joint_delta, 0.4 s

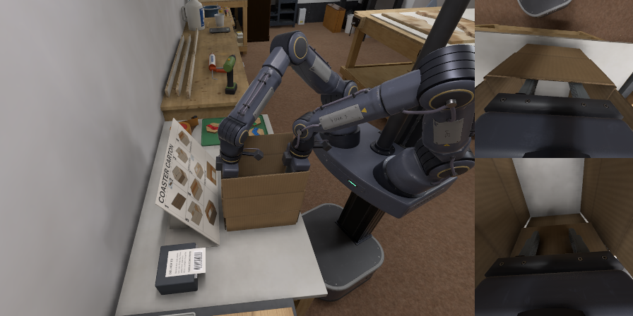R joints -13 53 -1 72 -28 56 50, 601 -118 973, 12 -5 -99, 39 92 0, 60. L joints -25 44 15 106 -41 46 46, 396 -33 974, 9 -3 -99, 38 92 1, 60. Torso joints 583. Base. Camera 798 390 1591, -31 -67 -68, -89 45 -3

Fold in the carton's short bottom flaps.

R498491500506501501500500 L498493500501499496501500 B500500500
